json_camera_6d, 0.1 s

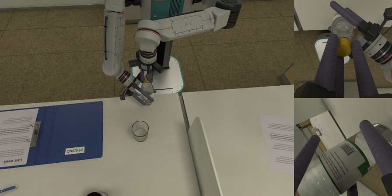R 16 1 940, 75 62 24, -64 58 50, 82. L 2 -92 832, -2 53 85, -96 22 -16, 30. Camera 880, 1 -53 -85
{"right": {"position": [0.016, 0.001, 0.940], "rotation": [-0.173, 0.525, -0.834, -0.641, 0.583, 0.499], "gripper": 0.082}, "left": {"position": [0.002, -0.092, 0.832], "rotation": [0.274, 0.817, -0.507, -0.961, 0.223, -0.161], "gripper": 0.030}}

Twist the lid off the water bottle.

{"right": {"position": [0.015, 0.001, 0.939], "rotation": [-0.175, 0.529, -0.830, -0.637, 0.582, 0.505], "gripper": 0.059}, "left": {"position": [0.003, -0.094, 0.832], "rotation": [0.639, 0.656, -0.402, -0.769, 0.537, -0.346], "gripper": 0.018}}
